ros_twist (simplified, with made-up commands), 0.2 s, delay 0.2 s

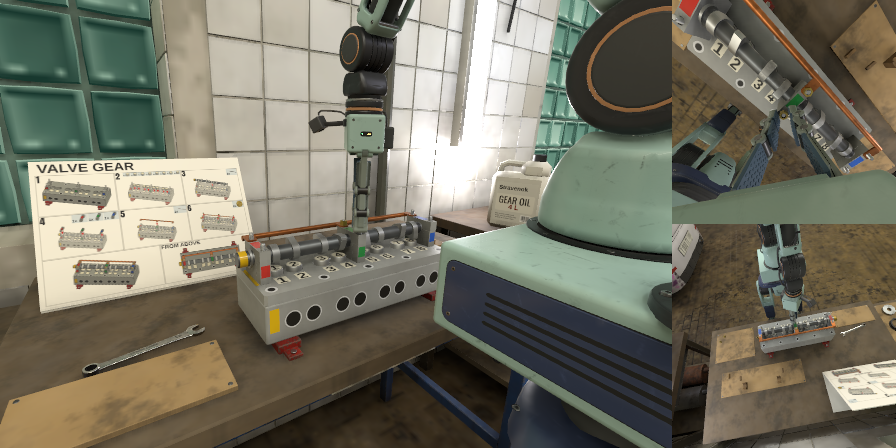R 398 30 1003, 0 0 -100, 86 -51 0, 19. Base. Camera -89 393 1159, 81 -52 -27, -53 -85 2

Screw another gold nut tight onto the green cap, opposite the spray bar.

twist: {linear: {x: 0.002, y: 0.001, z: -0.002}, angular: {x: -0.01, y: 0.00, z: 2.19}}
gripper: {position: 0.019}
cmd_vel: {linear: {x: 0.000, y: 0.000}, angular: {z: 0.00}}
